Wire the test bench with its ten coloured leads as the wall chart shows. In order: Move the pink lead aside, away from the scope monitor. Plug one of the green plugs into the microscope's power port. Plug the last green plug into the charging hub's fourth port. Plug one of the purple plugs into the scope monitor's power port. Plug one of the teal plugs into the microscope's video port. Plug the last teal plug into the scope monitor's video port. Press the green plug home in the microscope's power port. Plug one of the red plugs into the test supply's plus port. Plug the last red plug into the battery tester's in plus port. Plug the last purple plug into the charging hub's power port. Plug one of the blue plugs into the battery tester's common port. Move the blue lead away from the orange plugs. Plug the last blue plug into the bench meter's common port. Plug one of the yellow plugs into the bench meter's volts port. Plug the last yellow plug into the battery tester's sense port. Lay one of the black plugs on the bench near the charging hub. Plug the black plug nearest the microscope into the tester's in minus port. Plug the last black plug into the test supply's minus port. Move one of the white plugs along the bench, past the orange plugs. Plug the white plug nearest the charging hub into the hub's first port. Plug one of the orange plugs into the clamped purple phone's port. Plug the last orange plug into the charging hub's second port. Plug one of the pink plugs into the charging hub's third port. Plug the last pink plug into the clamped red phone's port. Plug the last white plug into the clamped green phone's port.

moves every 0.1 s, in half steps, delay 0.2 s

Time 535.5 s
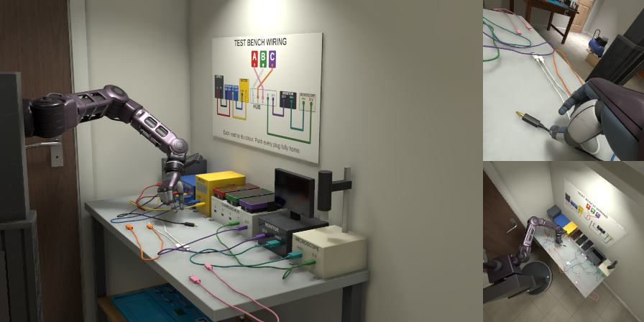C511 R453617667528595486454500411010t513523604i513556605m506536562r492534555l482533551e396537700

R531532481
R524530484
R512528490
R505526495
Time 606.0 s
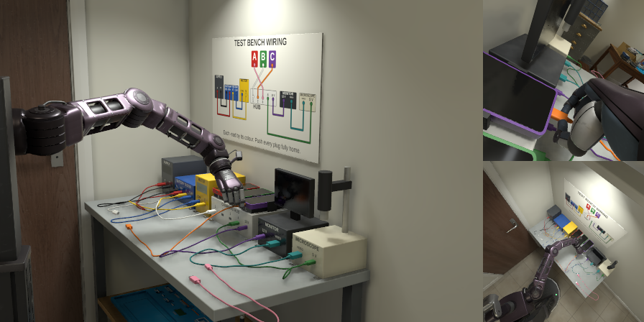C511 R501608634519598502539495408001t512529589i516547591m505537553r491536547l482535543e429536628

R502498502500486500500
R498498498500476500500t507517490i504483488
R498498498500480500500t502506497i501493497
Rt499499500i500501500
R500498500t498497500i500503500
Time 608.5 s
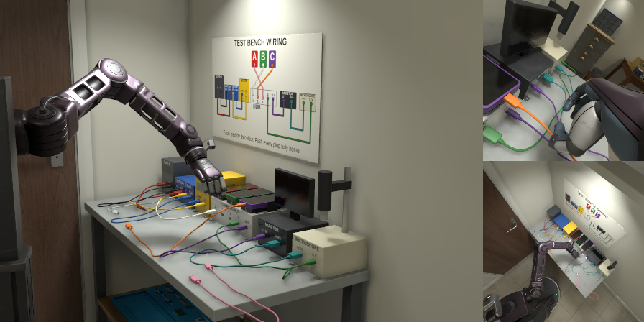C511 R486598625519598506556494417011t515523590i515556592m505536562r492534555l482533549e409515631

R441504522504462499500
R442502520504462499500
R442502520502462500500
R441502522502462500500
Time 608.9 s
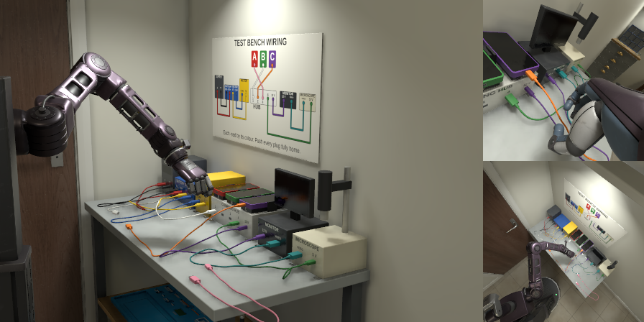C511 R473599630516598514578496438013t514521590i515558592m505536562r492534555l482533549e398512631

R441504522504462501500
R441504522504462501500
R443502522504464501500
R443502522502462502500
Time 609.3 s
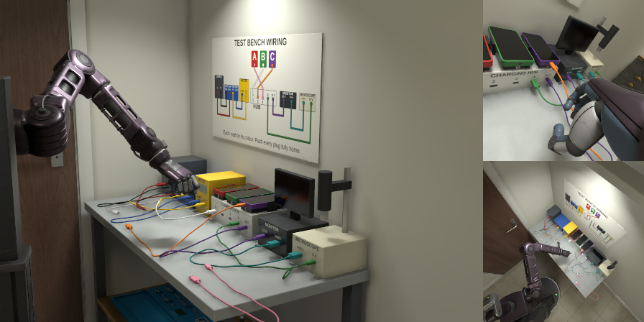C511 R461600635512597520592497461013t514521590i515558592m505536562r492534555l482533549e387510631

R443502522502462502500
R443504522502462502500
R443504522504462501500e476494492
R445504521504462501500e490486491
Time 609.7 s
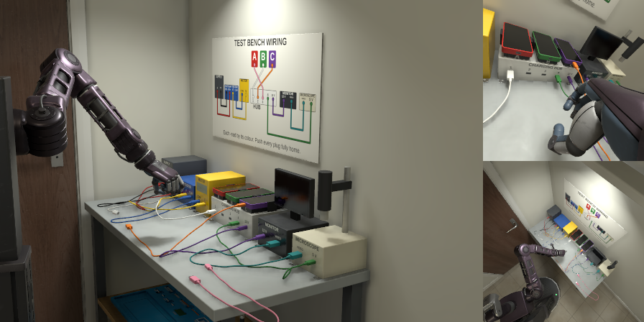C511 R449600640505597524599498487013t514521590i515558592m505536562r492534555l482533549e379509629

R445502521504462501500e498482490
R443502522503462504500e505480491
R443504522503462504500e511480492
R443510522503464504500e510490496
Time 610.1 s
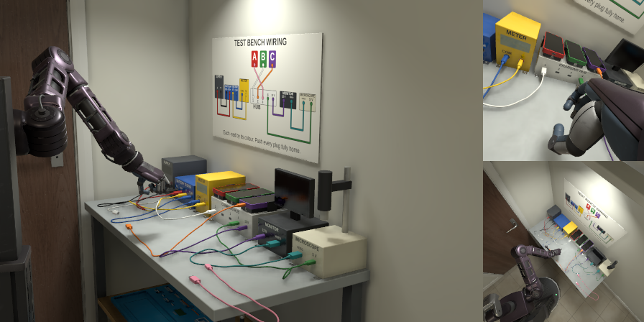C511 R439601645498596526599498511013t514521590i515558592m505536562r492534555l482533549e375508628

R446538517502468502500e502524512
R451566510502474502500e489562528
R466584502500486502500e471596533
R479582495500494502500e460602527
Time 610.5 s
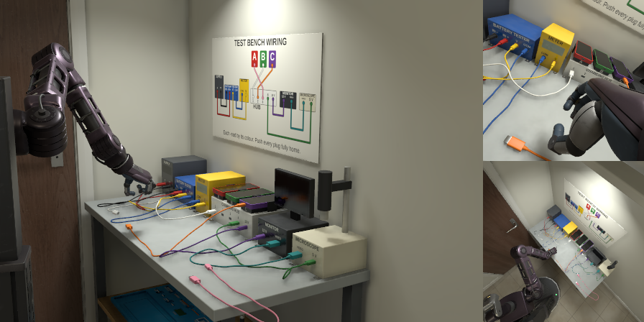C511 R425605650489596526592500539013t514521590i515558592m505536562r492534555l482533549e375507627

R488552492
R495520495
hold
R500498498
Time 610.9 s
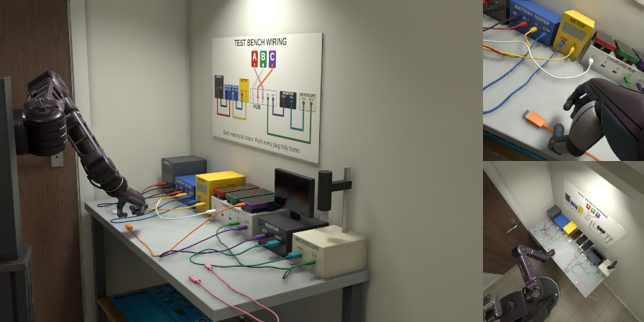C511 R420620650486596525589501546013t514521590i515558592m505536562r492534555l482533549e369525633

hold
R493508509500502500500
R486526527500506498500e471532497
R483540531502508498500e461548496
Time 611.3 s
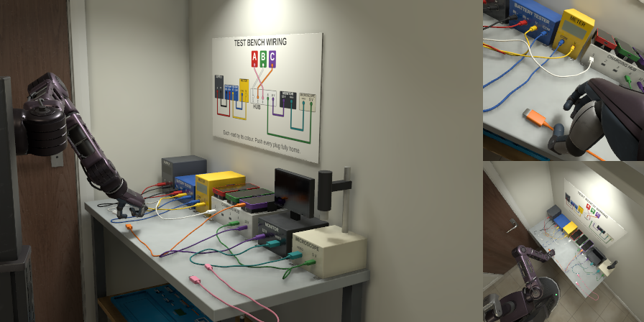C511 R420621649486596526589501545013t514521590i515558592m505536562r492534555l482533549e369525633

R486542523502506500500e471548499
R492536512500504500500
R498526502
R500516498
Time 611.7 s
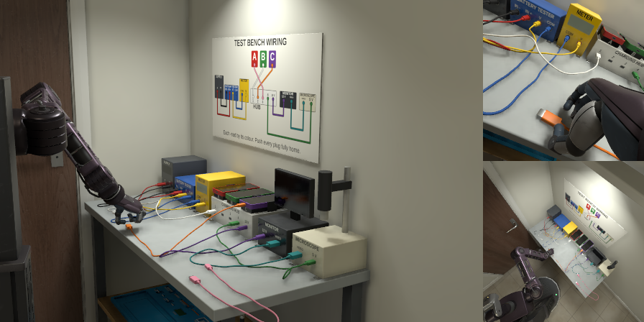C511 R418628655488596527591500542013t514521590i515558592m505536562r492534555l482533549e364533632

R499508496
hold
Rt499499501i499500501
Rt500504501i500496501
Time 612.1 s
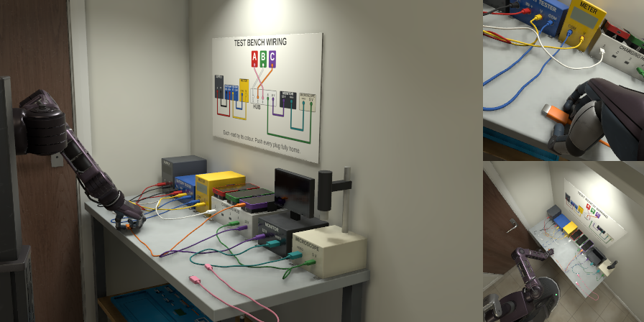C511 R418631655488596527591500541013t515521590i515558591m505536562r492534555l482533549e363537632

hold
R498504498i500496500
Rt499503500i500495500
hold
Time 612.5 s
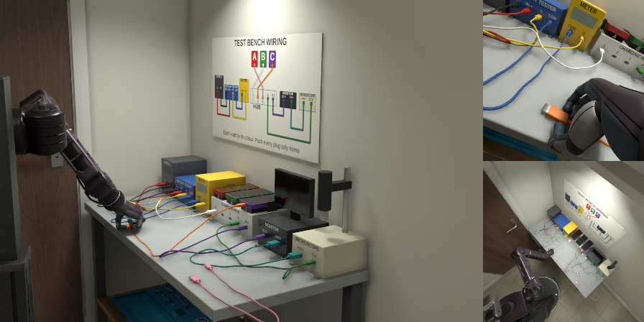C511 R418631655488596527591500541010t515523590i515555591m505536562r492534555l482533549e363537632

Rt499498500i501496500
Rt499499500i500500501
Rt500507498i501494497m500500499r500500499
Rt501515494i502488493m500500497r500500497l501500498
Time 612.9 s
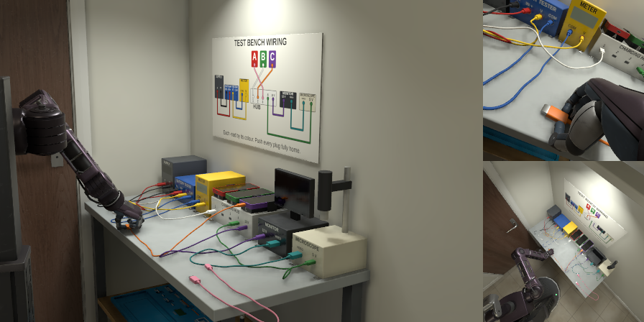C511 R418631655488596527591500541007t515524590i515550591m505536562r492534555l482533549e363537632

Rt502520491i504484489
Rm500500497
Rt502519491i503482489m500500497r500500498l500500498
Rt502519490r500500498
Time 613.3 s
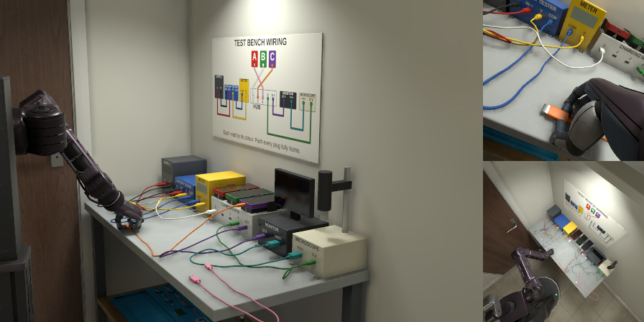C511 R418631655488596527591500541004t515526589i516549590m505536559r492534553l482533548e363537632

Rm500500497r500500498l500500498
Rr500500498l500501498
hold
Rm500501498r500500498l500501498
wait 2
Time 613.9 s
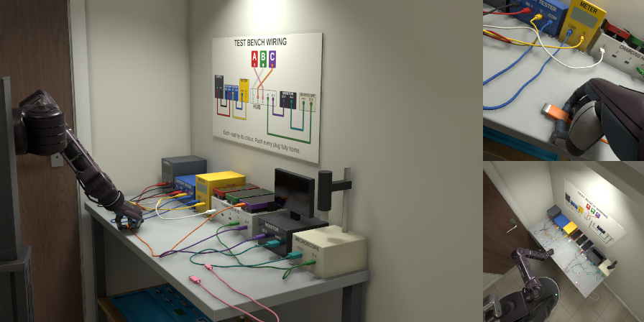C511 R418631655488596527591500541003t515527590i515549591m506536555r492534550l482534544e363537632

R506484499m500501499r500501499l500501499
R512466498e519462503
R518444497t502517491i504484490e533436503
R521428494t501512494i503488493m500500499r500501499e546414498
R527412493t500507497i501492496e557396488
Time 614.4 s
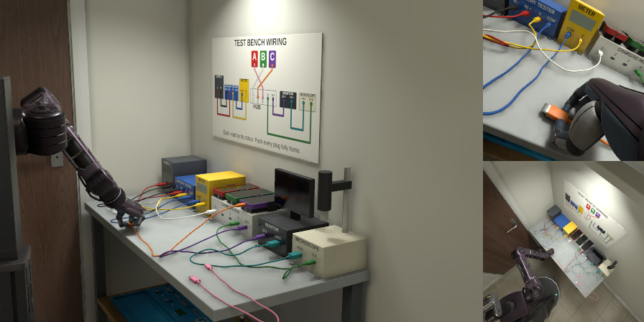C511 R419629655488596526591500541004t515527590i515549591m506538553r492534548l482535543e364534633

R533406492500504500500i502492496e551394477
R539420491500516500500r499501499e536416476
R543442493500528500500t501509496
R542468495500534500500
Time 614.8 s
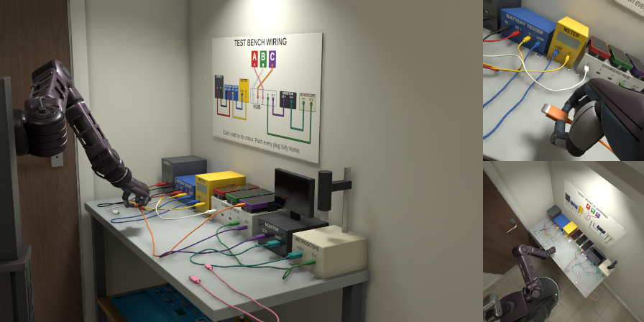C511 R425612655488596527592500540005t515526590i515549591m506538552r492535547l482535543e374514630

R536490496500536500500
R532502497500538500500
R532502497500538500500
R534502496500538498500
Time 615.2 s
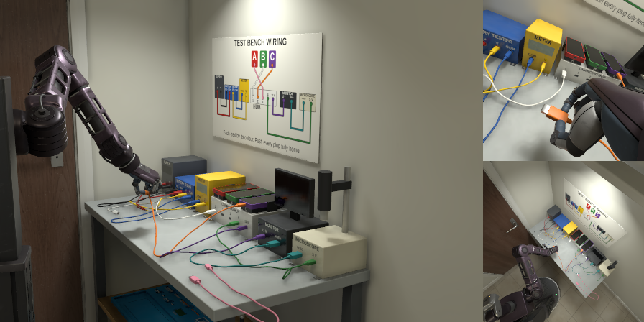C511 R434604654494596529598500519005t515526590i516549591m506538552r491536547l481536543e377508628

R534502496500538498500
R534502496500538500500
R534500496500538500500
R534500494500538500500
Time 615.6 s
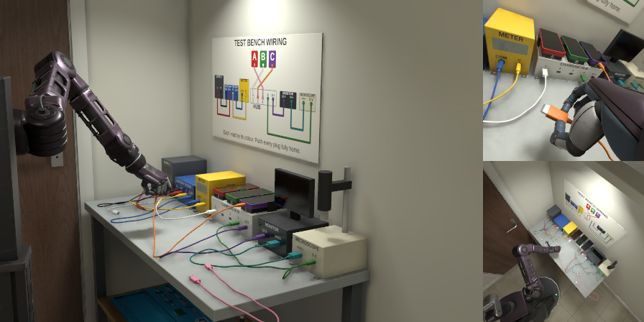C511 R440605653501596529600500495005t515526590i516549591m506538552r491536547l481536543e376512630

R532502495500538500500
R534502496502538498500t502509496
R534502496500538498500t502511495i501490494
R534500496500536500500t502513494i501488493m500500501
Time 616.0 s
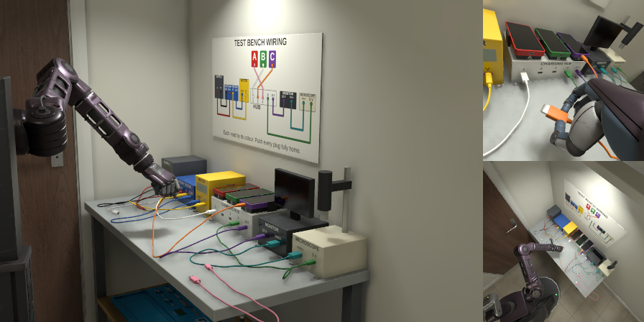C511 R448605653509596528595501468005t515526590i516549591m506538552r491536547l481536543e377516632

R534500496500536500500t502515493i502486492
R534500496500538500500t502517491i501484489
R534502496500538500500t503519490i501483488e524540512
R534502496500538500500t503519489i503482487
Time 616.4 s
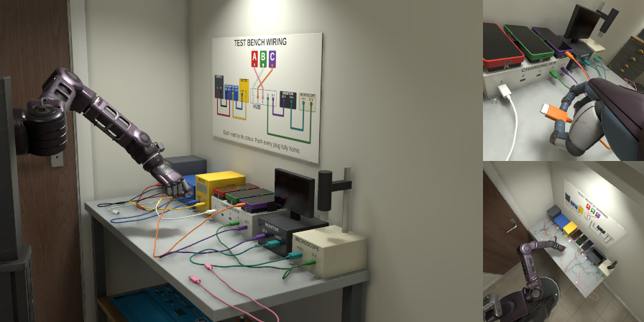C511 R455606652516596524583500444005t516526590i519549592m506538553r491536547l481536543e379523635

R534506498500536500500
R539528504502532500500i504483488
R544556507502528498500
R540574511500518500500
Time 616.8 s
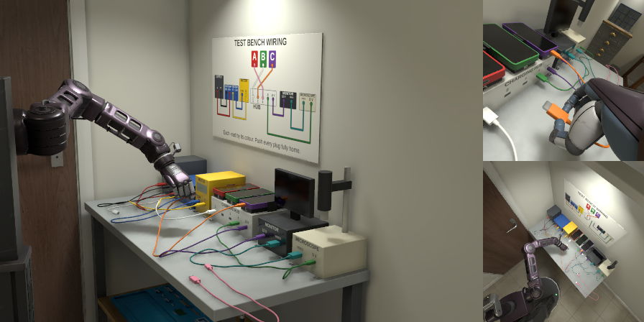C511 R463606652522596519564500423004t517527590i515549591m506538553r491536547l481536543e385531637

R531574513500506500500
R515548508
hold
Rt501516491i504484490
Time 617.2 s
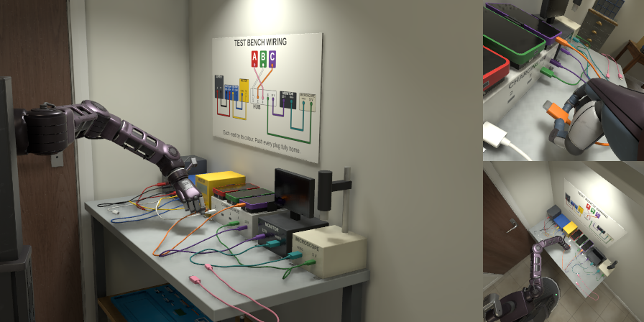C511 R472620655525596514550500414004t517527590i515549591m506538553r491536547l481536543e397546638

Rt500512494i503488493m500500499
Rt499507497i501492496
R509502505497498505500t500509496i502490495
R525504514491494510500t500510495
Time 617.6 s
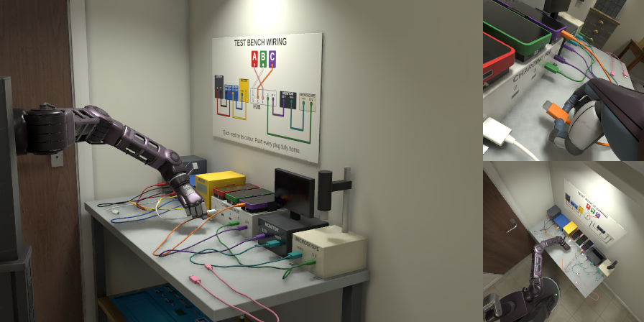C511 R473622655525596515551500414004t517527590i515549591m506538553r491536547l481536543e398548638

R534506519488492512500i502490494
R531506517488492512500t500512494i502489493
R518502509493494507500
R507498503t500511495i502490494
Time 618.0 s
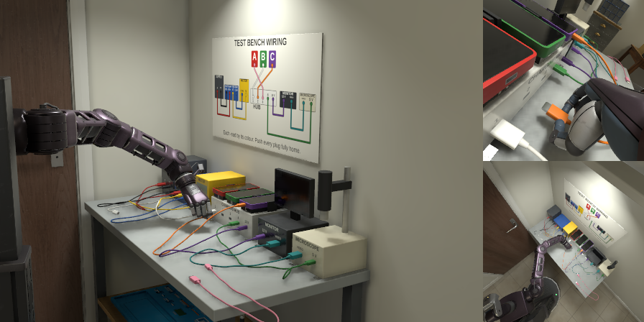C511 R477624658520598511554498416005t516526590i515549591m506538552r491536547l481536543e406551636

hold
hold
hold
R506498501500504500500
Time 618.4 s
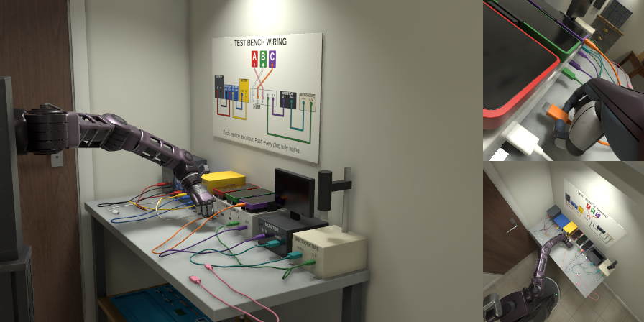C511 R479624659516598508556497417005t516526590i515549591m506538552r491536547l481536543e411553635

R513496506500506500500
R515496506
R511496502502504502500
R504496501
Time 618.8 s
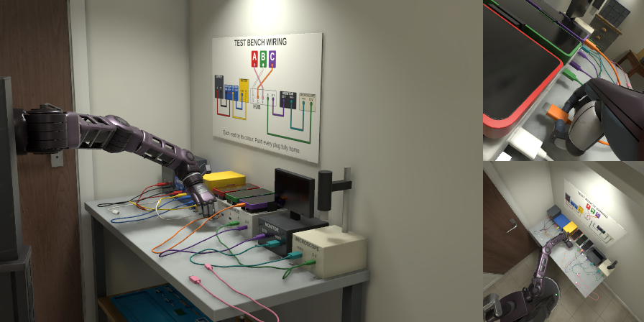C511 R481624660516598507554497416005t516526590i515549591m506538552r491536547l481536543e414555634

Rt502512495i503489494
Rt502511495i502489494
Rt502513494i500487491
Rt502515493i498484489
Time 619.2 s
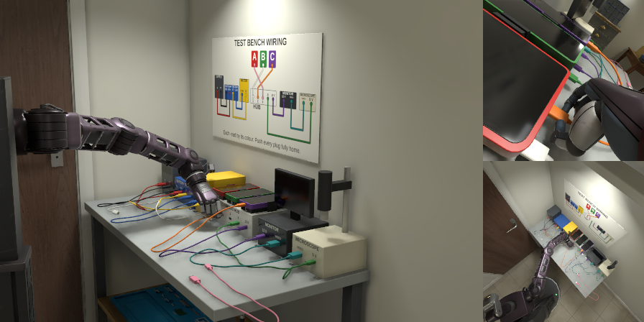C511 R482624660516598508552498415004t515527590i518550592m506538552r491536547l481536543e417556633

R500498498t503514493i502486491
Rt502510496i502490495
R502500500500506500500
R505500503500512500500
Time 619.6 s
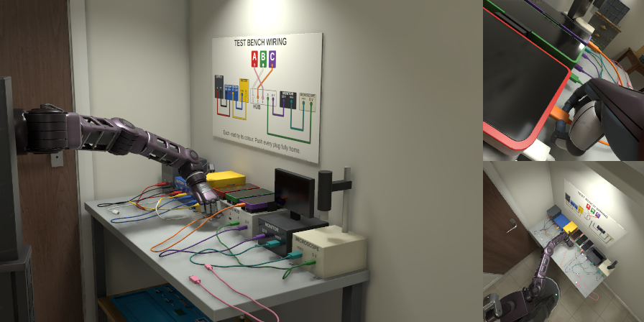C511 R482624661516598508553498415004t515527590i515549591m506538552r491536547l481536543e417556633

R505500503500512500500t503513494i503487493
R504500501500510500500t503515492i503485490
R504498497500506500500t504518491i504483489
R505498495500504500500t505520489i505481487e522502486
